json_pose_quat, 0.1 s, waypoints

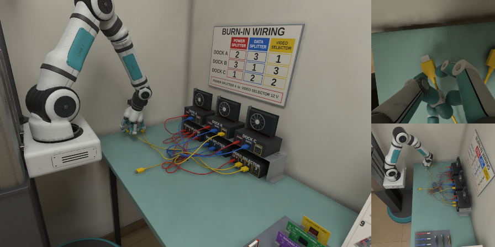R 390 262 841, -22 36 -91, 48 -77 -42, 39, tips 0 28 100, 13 1 143, 16 22 108, -16 22 108, -15 -5 145. Base. Camera 16 -758 1305, 56 75 -36, 81 -58 6
{"arm": {"position": [0.390, 0.262, 0.841], "rotation": [0.206, -0.939, -0.268, 0.057], "gripper": 0.039, "thumb": [0.000, 0.028, 0.100], "index": [0.013, 0.001, 0.143], "middle": [0.016, 0.022, 0.108], "ring": [-0.016, 0.022, 0.108], "little": [-0.015, -0.005, 0.145]}, "base": [0.000, 0.000, 0.000]}

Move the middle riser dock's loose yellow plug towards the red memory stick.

{"arm": {"position": [0.390, 0.262, 0.846], "rotation": [0.206, -0.939, -0.268, 0.058], "gripper": 0.038, "index": [-0.002, 0.000, 0.133], "little": [0.002, -0.001, 0.134]}, "base": [0.000, 0.001, 0.000]}
